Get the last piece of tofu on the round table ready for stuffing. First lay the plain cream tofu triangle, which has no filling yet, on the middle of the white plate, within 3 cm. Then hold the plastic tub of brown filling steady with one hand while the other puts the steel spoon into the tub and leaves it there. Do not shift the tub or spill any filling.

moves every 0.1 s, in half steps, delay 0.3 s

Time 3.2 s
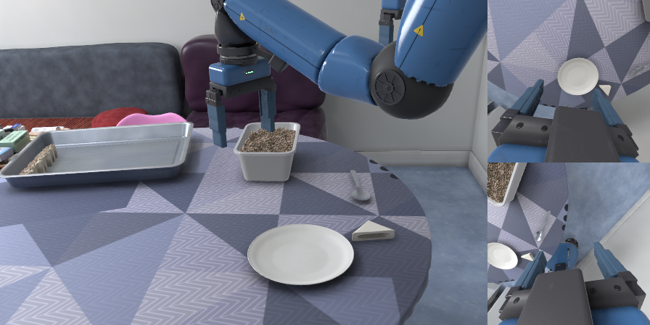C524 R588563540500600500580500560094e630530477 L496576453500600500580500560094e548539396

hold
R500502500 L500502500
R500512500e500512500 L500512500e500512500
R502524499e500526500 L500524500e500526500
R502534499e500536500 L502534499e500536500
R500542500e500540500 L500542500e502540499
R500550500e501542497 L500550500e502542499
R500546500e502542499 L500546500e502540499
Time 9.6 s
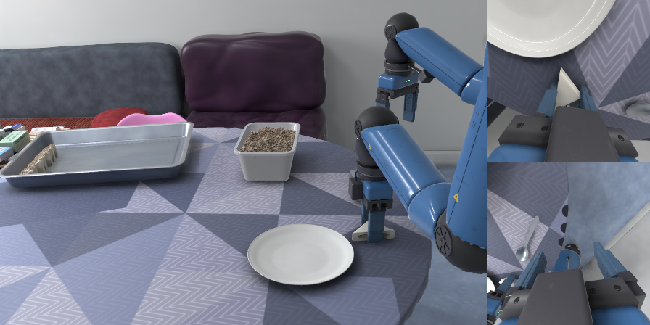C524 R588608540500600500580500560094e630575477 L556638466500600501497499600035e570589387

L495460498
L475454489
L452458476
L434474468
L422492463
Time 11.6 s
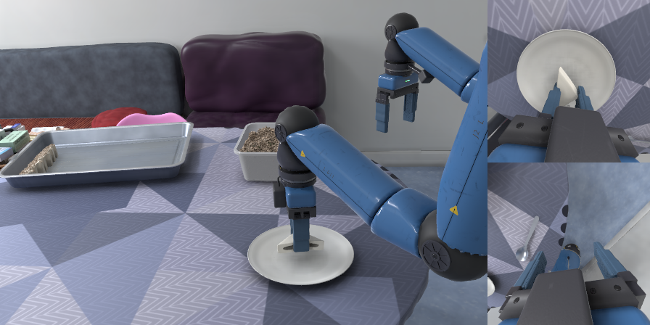C524 R588608540500600500580500560094e630575477 L518631448500600500497500600031e563589384

hold
hold
hold
hold
hold
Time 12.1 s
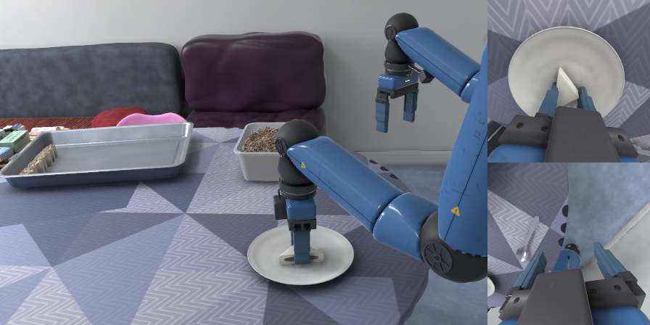C524 R588608540500600500580500560094e630575477 L518636448500600499498501600046e563590383

hold
R498500497500488500460 L500484500
R495500496501474497460 L498466501500500500476
R490498494503460496460 L497450506
R486498492503450496500 L495440516502502499500
R486498492502444495460 L491442537504504500500
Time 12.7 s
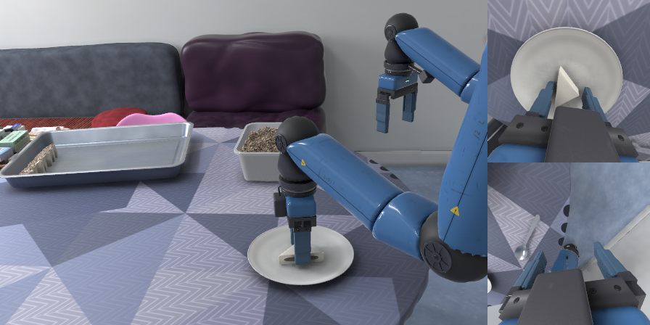C524 R588608540500600500578500563094e630575477 L518635448500600499498501600056e563590383

R488498491502442495460 L484450557508504498500
R488498491502444495468 L480460571510504497500
R486498492502444495500 L478462575509506500500
R485496490502442495500 L479464576509506500500
R486494487502442495500 L479464576511506499500
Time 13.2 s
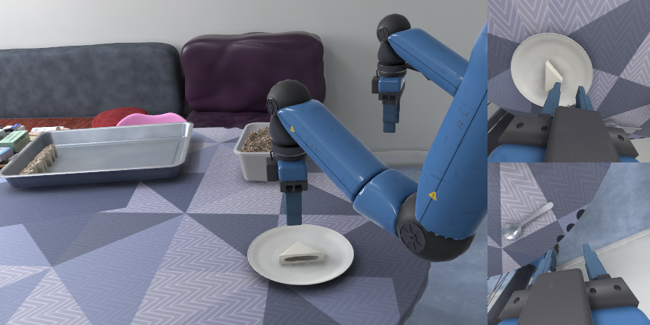C524 R584608538504600503535496594048e628575476 L515619458501600504500496600032e558587391

R487496489502444495500 L479464574512506500500
R487496489502444495500 L479464574512504500500
R485496490502442495500 L479462576511504499500
R485498490502442495500 L479462576511506499500
R481498486502442495500 L479464576510506501500
